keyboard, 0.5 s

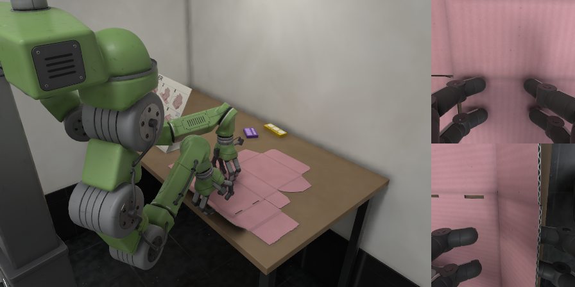R 7 716 884, 26 94 22, -73 34 -59, 47, tips 18 -30 130, 18 33 131, -18 33 131, -18 -30 131. L 39 746 1084, 2 100 -1, 63 -2 -78, 38, tips 18 28 146, 18 -26 144, -18 -24 144, -18 37 145. Base. Camera 1541, 0 49 87, 100 0 0

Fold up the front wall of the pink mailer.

R> d48 r9 w39 k4 j5 x6 index 0 -3 0 middle 0 -1 0 L> z10
